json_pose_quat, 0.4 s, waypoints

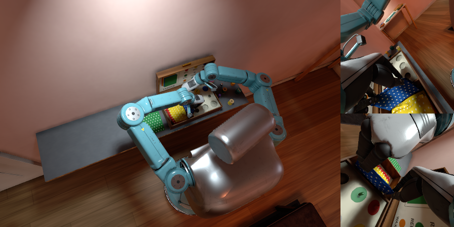R 510 -38 126, 22 0 -98, -2 100 0, 0, tips 11 37 125, 18 47 124, 6 45 63. L 399 -51 130, 0 0 -100, -9 100 0, 0, tips 13 -36 125, 17 -50 125, 7 -45 65. Base. Camera 69 347 1136, 32 -23 -92, -40 -91 9
{"right": {"position": [0.510, -0.038, 0.126], "rotation": [0.111, -0.009, 0.994, 0.001], "gripper": 0.000, "thumb": [0.011, 0.037, 0.125], "index": [0.018, 0.047, 0.124], "middle": [0.006, 0.045, 0.063]}, "left": {"position": [0.399, -0.051, 0.130], "rotation": [0.001, -0.044, 0.999, 0.000], "gripper": 0.000, "thumb": [0.013, -0.036, 0.125], "index": [0.017, -0.050, 0.125], "middle": [0.007, -0.045, 0.065]}, "base": [0.000, 0.000, 0.000]}

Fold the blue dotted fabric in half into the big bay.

{"right": {"position": [0.509, -0.029, 0.112], "rotation": [0.112, -0.009, 0.994, 0.001], "thumb": [0.017, 0.056, 0.118], "index": [0.020, 0.035, 0.119], "middle": [0.006, 0.044, 0.063]}, "left": {"position": [0.399, -0.041, 0.115], "thumb": [0.015, -0.047, 0.123], "index": [0.018, -0.041, 0.122], "middle": [0.007, -0.045, 0.064]}}
